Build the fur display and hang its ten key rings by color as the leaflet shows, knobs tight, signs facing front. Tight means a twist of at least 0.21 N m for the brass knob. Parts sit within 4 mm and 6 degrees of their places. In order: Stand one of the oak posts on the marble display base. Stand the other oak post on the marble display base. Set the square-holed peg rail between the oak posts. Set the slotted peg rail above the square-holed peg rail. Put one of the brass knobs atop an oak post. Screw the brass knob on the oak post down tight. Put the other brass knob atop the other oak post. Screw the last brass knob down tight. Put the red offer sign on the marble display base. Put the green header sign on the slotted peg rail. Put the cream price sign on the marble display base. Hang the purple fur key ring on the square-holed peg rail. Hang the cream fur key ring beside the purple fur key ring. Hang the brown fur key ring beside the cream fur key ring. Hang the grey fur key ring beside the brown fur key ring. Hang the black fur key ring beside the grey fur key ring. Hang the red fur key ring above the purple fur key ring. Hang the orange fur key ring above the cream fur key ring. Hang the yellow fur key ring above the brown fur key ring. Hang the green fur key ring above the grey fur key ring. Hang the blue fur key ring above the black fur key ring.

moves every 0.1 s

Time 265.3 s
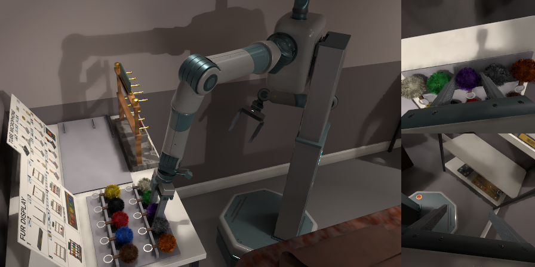C533 R566773668454580462423486563128e680714679 L465756497476597491536500407069e503608501

L502498501500500500460
L502498501500500500460
L501499500500500500490
L501499500500500500490
L501499500500500500490
L501497500
L501491501
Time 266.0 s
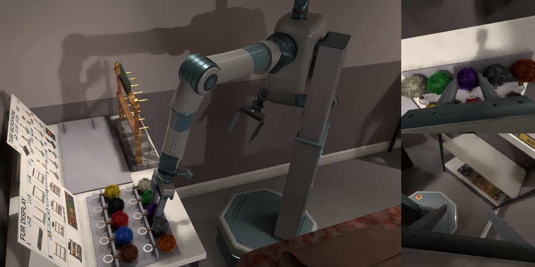C533 R566773668454580462423486563128e680714679 L465755497476597491536500407055e503608501

L501482501
L501472501
L501464502500500501500
L501459506499500504500
L500457513497500508500
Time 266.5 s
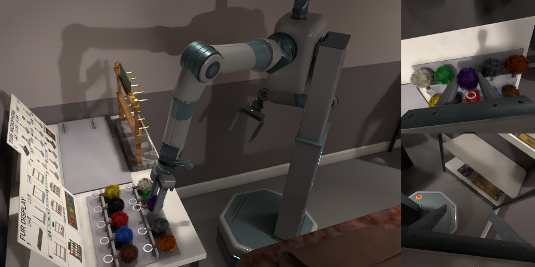C533 R566773668454580462423486563128e680714680 L465744498474596490535500406055e505598502

L500463526495500512500
L499472540493500516500
L498483553492500520500
L496490560492500523500
L495494557492500523500
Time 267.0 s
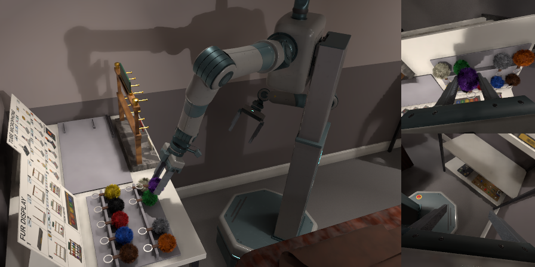C533 R566773668454580462423486563128e680714679 L464736515453586481535499406055e514600494

L496495550493500522500
L497496544494500520500
L498496540494500519500e548602477
L498496538494499518500
L500497536493499518500
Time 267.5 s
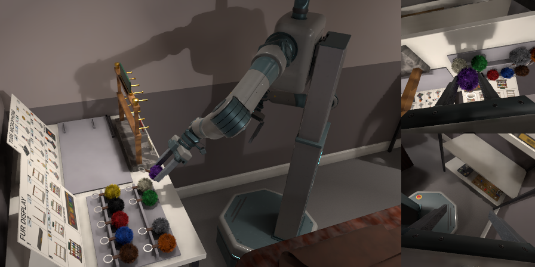C533 R566773668454580462423486563128e680714679 L462735531435572475535500406055e528635484

L499497537493499520500
L499497546491500523500
L499497555490500526500
L499496564489499530500
L500495571488499533500
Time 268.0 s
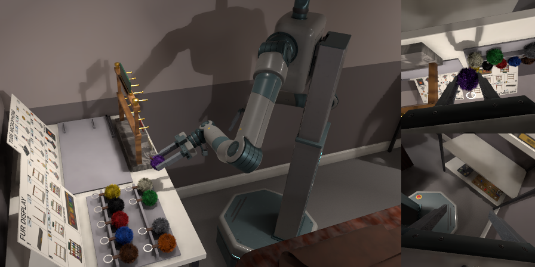C533 R566773668454580462423486563128e680714679 L461734551415541466537499407055e544678495

L501494577488500535500
L503493582487500535500
L503493585487501534500
L502494585488501532500
L495494575490501527500
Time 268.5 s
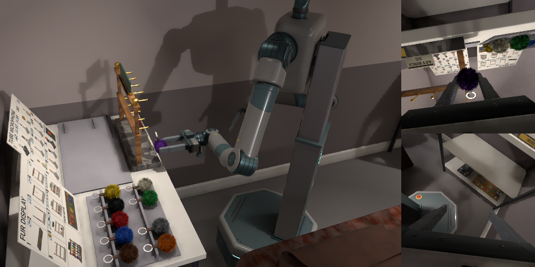C533 R566773668454580462423486563128e680714679 L461732582408494462538500407055e550710528

L487495560492501521500
L480496537494501515500
L478497518496501510500e481504525
L483498506498501506500
L490498501
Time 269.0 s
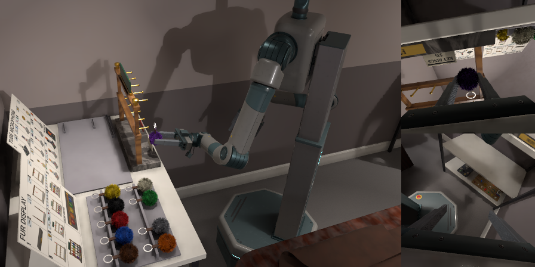C533 R566773668454580462423486563128e680714679 L454731594410475464537500407055e544717546

hold
hold
hold
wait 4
L495499497
L488499494
